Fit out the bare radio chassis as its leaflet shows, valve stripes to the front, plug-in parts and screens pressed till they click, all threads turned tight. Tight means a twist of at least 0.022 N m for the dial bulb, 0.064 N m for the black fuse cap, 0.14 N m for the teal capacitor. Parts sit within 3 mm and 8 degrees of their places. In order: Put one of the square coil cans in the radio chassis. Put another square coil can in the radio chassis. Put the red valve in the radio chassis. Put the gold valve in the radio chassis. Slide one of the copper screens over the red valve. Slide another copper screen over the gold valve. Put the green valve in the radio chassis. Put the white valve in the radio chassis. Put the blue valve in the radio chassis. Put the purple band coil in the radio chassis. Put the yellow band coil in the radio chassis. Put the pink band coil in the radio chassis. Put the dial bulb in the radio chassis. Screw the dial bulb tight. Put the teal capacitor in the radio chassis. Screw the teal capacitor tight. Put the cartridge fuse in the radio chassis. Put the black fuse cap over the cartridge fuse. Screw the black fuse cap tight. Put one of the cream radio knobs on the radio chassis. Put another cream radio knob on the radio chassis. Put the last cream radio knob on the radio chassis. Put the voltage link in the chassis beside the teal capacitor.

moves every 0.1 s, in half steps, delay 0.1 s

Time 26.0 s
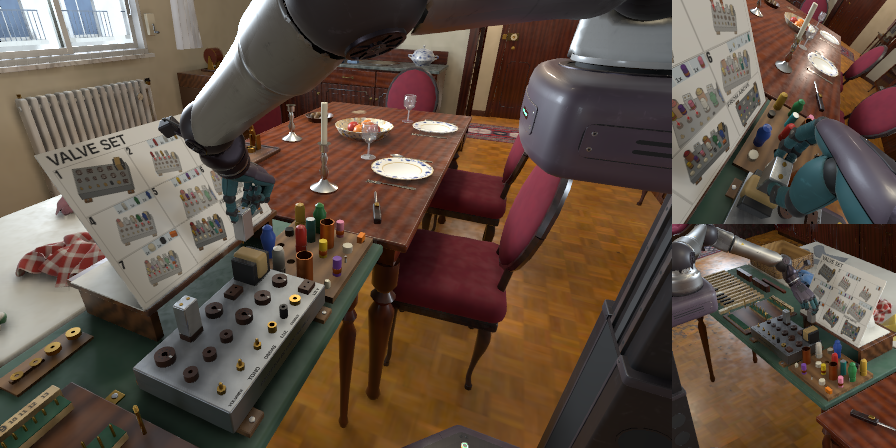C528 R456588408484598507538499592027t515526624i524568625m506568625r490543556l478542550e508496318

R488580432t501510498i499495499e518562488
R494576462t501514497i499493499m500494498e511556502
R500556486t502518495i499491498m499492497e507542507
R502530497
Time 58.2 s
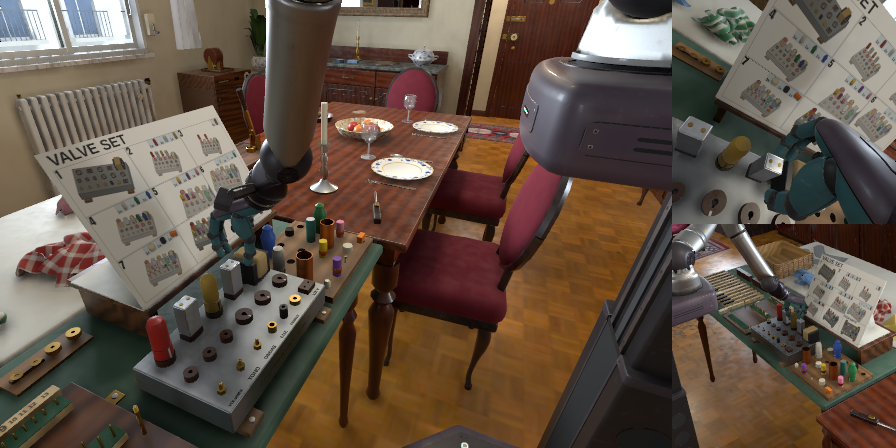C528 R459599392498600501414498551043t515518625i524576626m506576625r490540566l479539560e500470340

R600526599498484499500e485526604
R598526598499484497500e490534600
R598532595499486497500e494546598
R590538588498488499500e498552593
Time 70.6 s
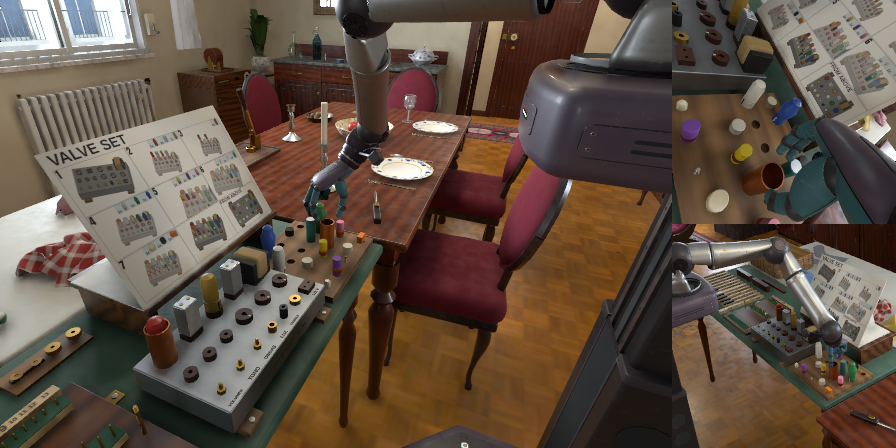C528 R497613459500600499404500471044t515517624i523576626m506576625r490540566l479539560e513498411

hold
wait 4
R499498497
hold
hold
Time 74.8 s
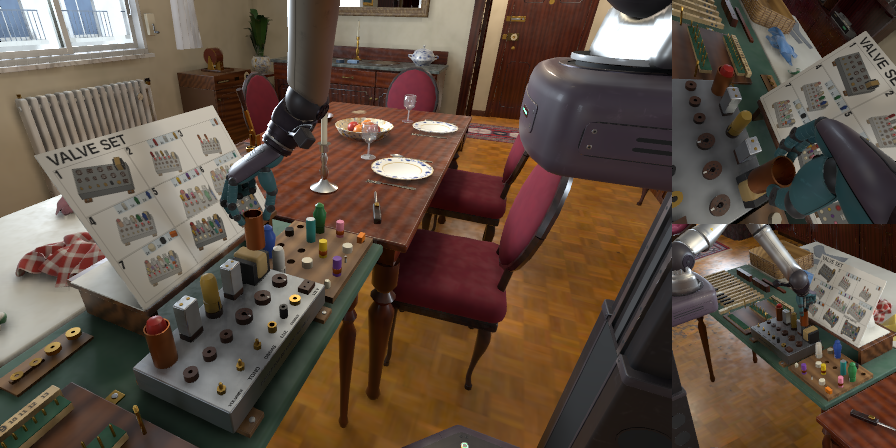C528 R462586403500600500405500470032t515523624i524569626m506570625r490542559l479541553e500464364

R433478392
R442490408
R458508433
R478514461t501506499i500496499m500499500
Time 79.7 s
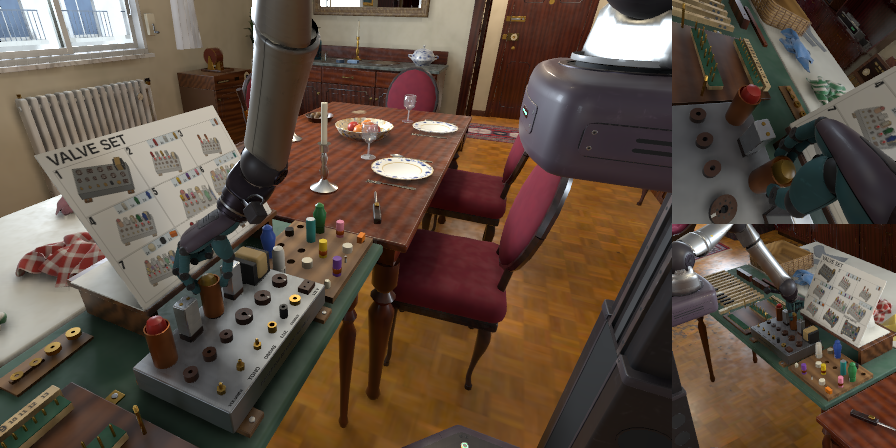C528 R447607380500600499405499470030t516524624i524569626m506570625r490542558l478541553e497481353

R502510501t503531489i497482494m499486495r500500498
R504514501
R504516501r500501499l500501499
R504518501t503533488i498481494m500486495
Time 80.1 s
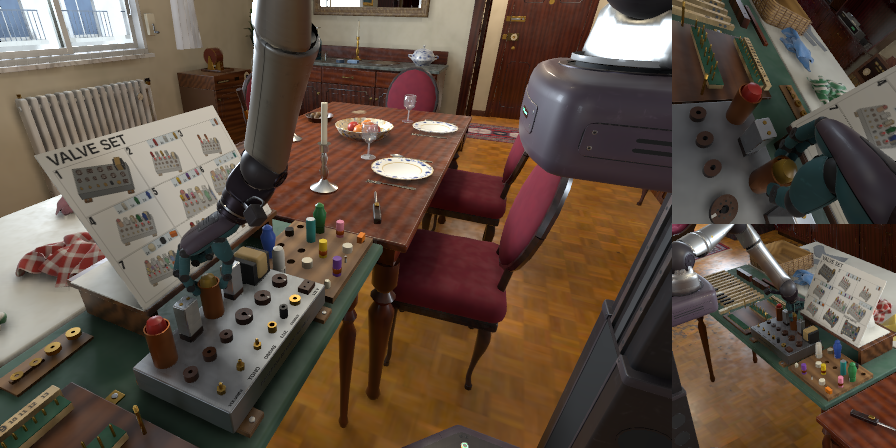C528 R447608380500600498405499470029t516525624i523569625m505569625r490542557l478541552e497482353

R506524502t504537485i498479493m500484494
R507526500t504540482i497477492m500482493r500500499
Rt504542481i497477492m500480492
R506516499
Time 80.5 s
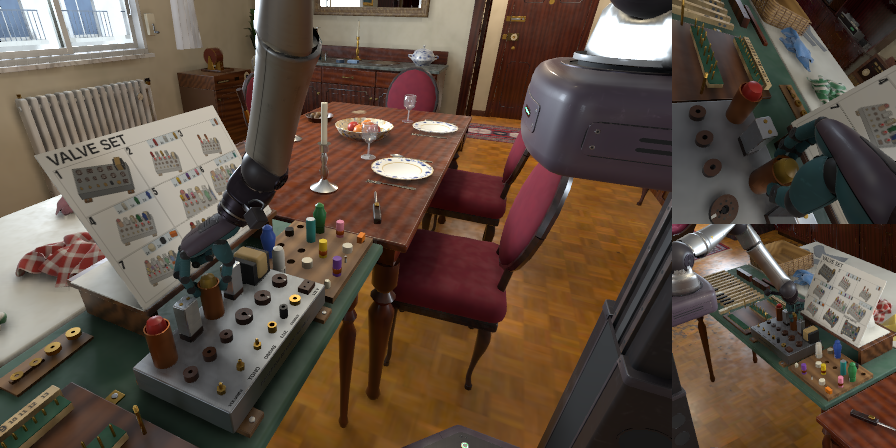C528 R447610380499600498405499470028t516525624i524568625m505568624r490543556l478542551e497484353

R506506499
R506498499
R504494498
R503492499
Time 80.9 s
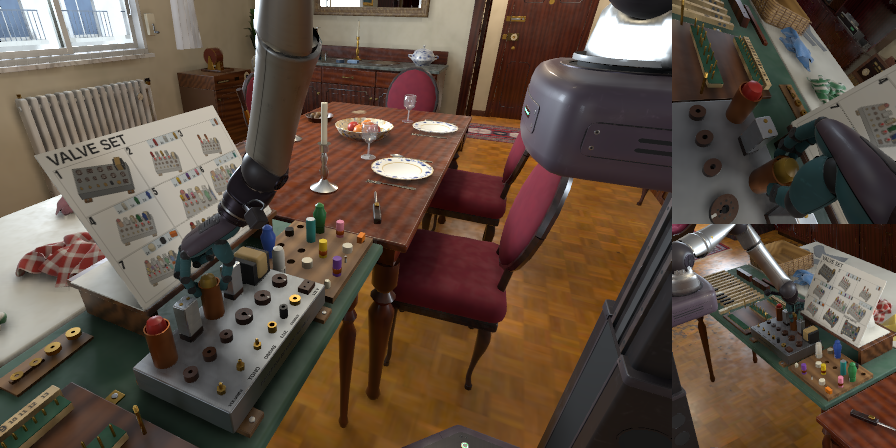C528 R447609380499600498405499470028t516525624i525568625m506568624r490543556l478542551e497483353

hold
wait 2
Rt502525492i498487497m500489496
Rt500502500i500499500m500499500
Rt500498500i500502500m500502500
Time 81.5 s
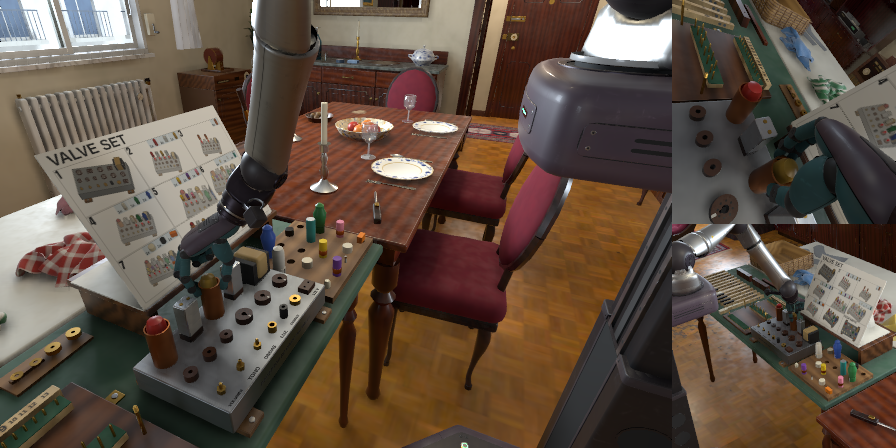C528 R447609380500600499405499470029t516524624i525568626m506569625r490543556l478542551e497482353

Rt500497500i500504500m500504500
Rt500493499i500507500m500507500r500499502l500499501
Ri499505500m500507500r500498504l501498503
Rt500498500m500502500r500499503l501498506
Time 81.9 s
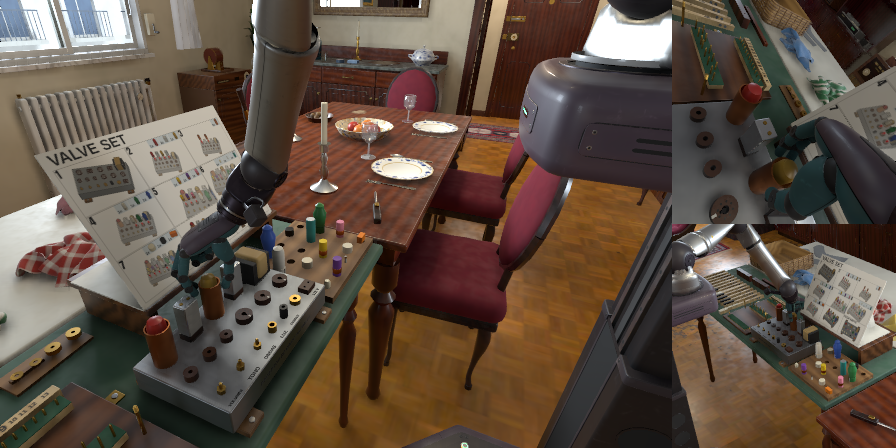C528 R447608380500600498405499470041t515518624i525574626m506575625r490542557l478541552e497482353

Rr500499506l500499504
R503488502t500502500l500500502
R505466503r500499505l500500502
R510444517500502500500r500500502
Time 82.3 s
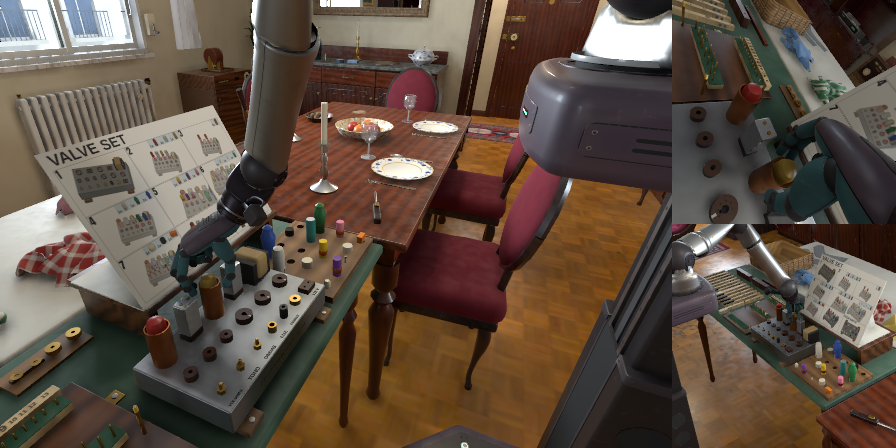C528 R447608380500600498405499470042t515518624i524575626m506575625r490541563l478540556e497482353

R522428542500506500500r500500502e505446511
R537436573500512500500l501500501e505452525
R550462604500520500500e501478544
R558490621500524500500l500500501e499500562
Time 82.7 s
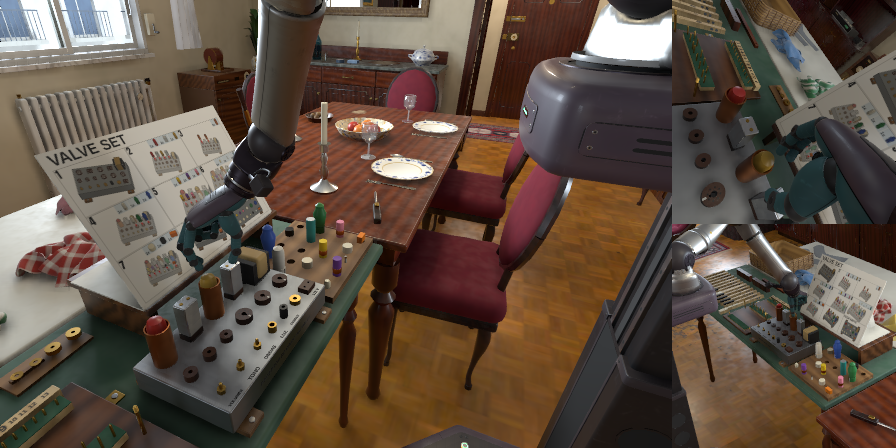C528 R451598387500600499404499474042t516518624i524575626m506575625r490540566l479540558e498474354

R562508629500528500500l500499501e499514569
R562514629500528500500e500524575
R562516629500530500500e503526574
R564516630500528500500e506528577
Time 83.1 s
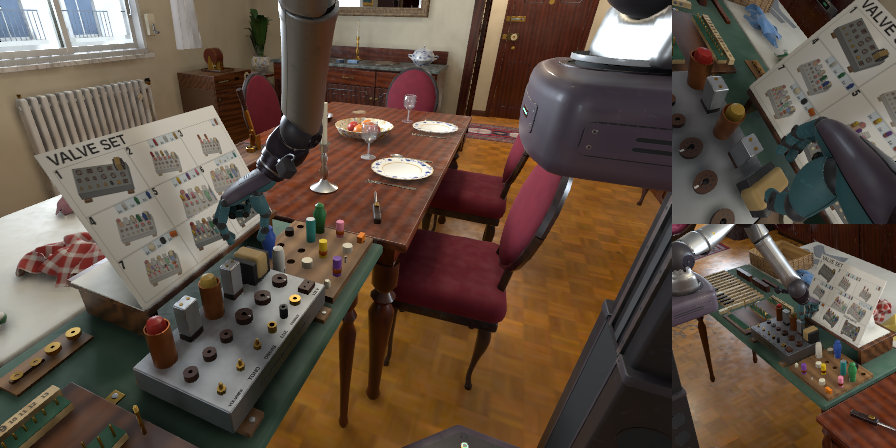C528 R460598408499600499401499489042t516518624i524575626m506575625r490540566l479539559e498474365

R562518629500528500500
R563518632500528500500
R562518629501528498500
R562516629503528499500e519532578
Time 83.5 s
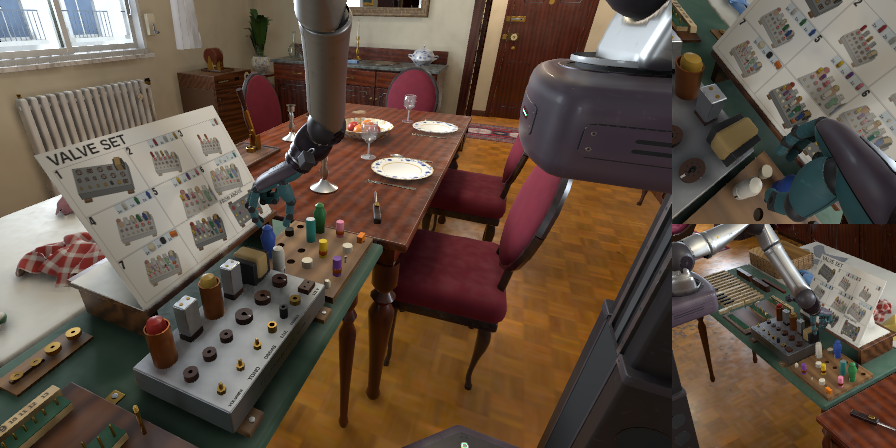C528 R470602429499600499400500505042t516518624i524575626m506575625r490540566l479539559e499479378

R562516629503528499500e524536579
R562518629502530501500e528538580
R562518629500530500500e533536583
R562516626500528500500
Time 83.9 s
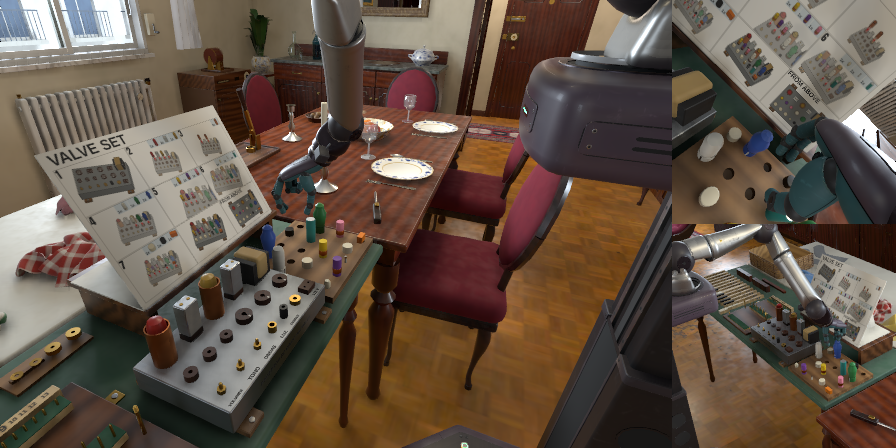C528 R479605451500600499402500521042t516518624i524575626m506575625r490540566l479539559e503484392

R562516626501528498500
R556516613503524499500
R545518591503516499500
R531514562502510501500
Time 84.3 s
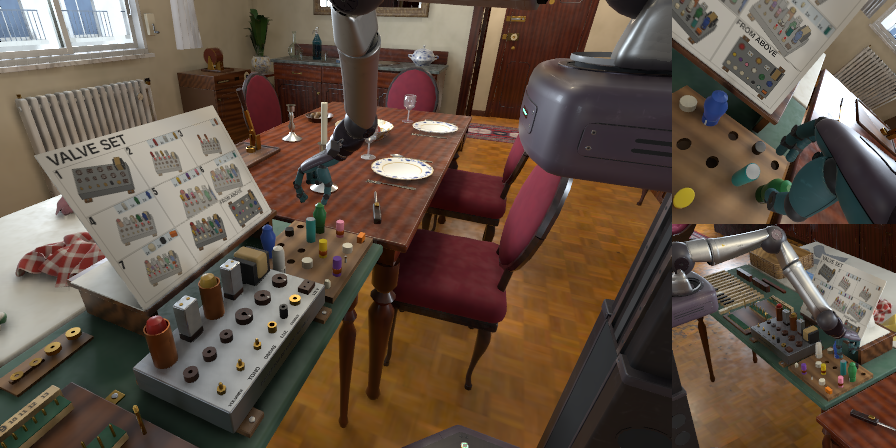C528 R489608471500600499407500536042t516518624i524575626m506575625r490540566l479539559e509490405

R516508533
hold
hold
hold
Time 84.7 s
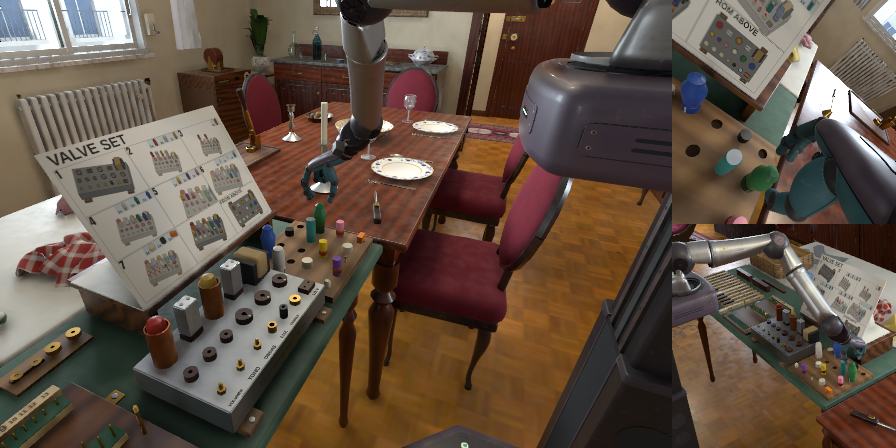C528 R492609477500600500408500539042t516518624i524575626m506575625r490540566l479539559e513493411

hold
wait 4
R501514498t499504500i500494500m501496500
R501528498
R501538498t500504500m500496500e506538502
